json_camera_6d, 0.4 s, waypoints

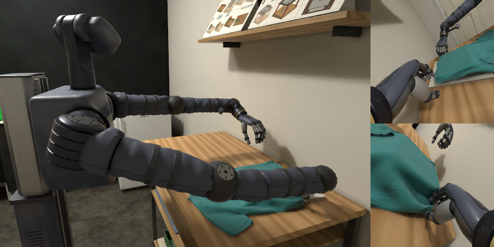R 414 260 839, 25 83 50, 6 -53 85, 29, tips 15 25 124, 21 70 125, 4 69 126, -12 70 121, -27 72 109. L 316 82 1108, 17 98 -10, -49 17 85, 40, tips 15 -19 124, 21 -74 126, 4 -74 126, -13 -74 122, -27 -77 109. Base. Camera 1300, -1 -97 -26
{"right": {"position": [0.414, 0.260, 0.839], "rotation": [-0.965, 0.184, 0.185, 0.061, -0.531, 0.845], "gripper": 0.029, "thumb": [0.015, 0.025, 0.124], "index": [0.021, 0.070, 0.125], "middle": [0.004, 0.069, 0.126], "ring": [-0.012, 0.070, 0.121], "little": [-0.027, 0.072, 0.109]}, "left": {"position": [0.316, 0.082, 1.108], "rotation": [-0.854, 0.094, -0.512, -0.493, 0.167, 0.854], "gripper": 0.040, "thumb": [0.015, -0.019, 0.124], "index": [0.021, -0.074, 0.126], "middle": [0.004, -0.074, 0.126], "ring": [-0.013, -0.074, 0.122], "little": [-0.027, -0.077, 0.109]}, "base": [0.000, 0.000, 0.000]}

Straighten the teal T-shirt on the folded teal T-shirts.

{"right": {"position": [0.414, 0.264, 0.840], "rotation": [-0.965, 0.185, 0.185, 0.061, -0.530, 0.846], "gripper": 0.024, "thumb": [0.015, 0.029, 0.124], "index": [0.021, 0.065, 0.125], "middle": [0.004, 0.064, 0.126], "ring": [-0.012, 0.067, 0.121], "little": [-0.027, 0.068, 0.109]}, "left": {"position": [0.316, 0.082, 1.108], "rotation": [-0.854, 0.093, -0.512, -0.493, 0.167, 0.854], "gripper": 0.040, "thumb": [0.015, -0.019, 0.124], "index": [0.021, -0.074, 0.126], "middle": [0.004, -0.074, 0.126], "ring": [-0.013, -0.074, 0.122], "little": [-0.027, -0.077, 0.109]}, "base": [0.000, 0.000, 0.001]}
